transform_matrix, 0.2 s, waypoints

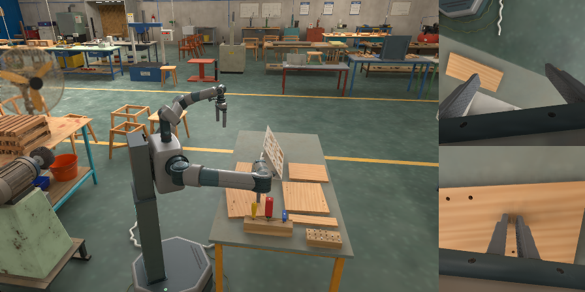R 581 -192 35, 0 0 -100, -50 -87 0, 16. L 561 418 357, 0 0 -100, 0 100 0, 128. Base. Camera -230 -1623 1220, 32 84 -44, 93 -36 -1
right matrix: 0.866 -0.500 -0.001 0.581 -0.500 -0.866 0.001 -0.192 -0.001 -0.001 -1.000 0.035; gripper: 0.016
left matrix: -1.000 -0.001 -0.003 0.561 -0.001 1.000 0.000 0.418 0.003 0.000 -1.000 0.357; gripper: 0.128
base: 0.000 0.000 0.000

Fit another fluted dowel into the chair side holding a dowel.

right matrix: 0.869 -0.495 0.001 0.581 -0.495 -0.869 -0.003 -0.192 0.003 0.002 -1.000 0.036; gripper: 0.018
left matrix: -1.000 -0.001 -0.001 0.561 -0.001 1.000 0.001 0.418 0.001 0.001 -1.000 0.358
